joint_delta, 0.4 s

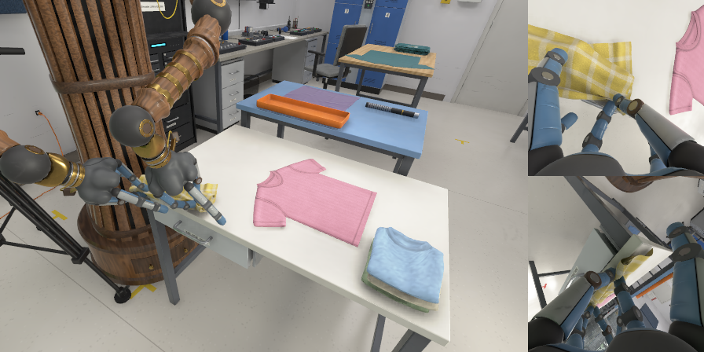R joints 62 49 -125 81 111 -43 -97, 485 -77 718, -12 76 -64, -10 63 77, 0, tips 0 -11 182, 119 0 176, 1 6 182, -116 0 177. L joints 2 50 -89 55 46 -92 -20, 629 23 737, -7 42 -91, -15 89 43, 0, tips 0 5 181, 115 0 177, 0 -12 180, -115 0 177. Torso joints 478. Base. Camera 1191 -205 1231, -63 53 -57, 61 79 6

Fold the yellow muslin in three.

R485525483527488532539500t500534476i498500501m499454466r501500500 L514500497519498497497500t500469479i501500500m500539470r500500500 T499 B500500500
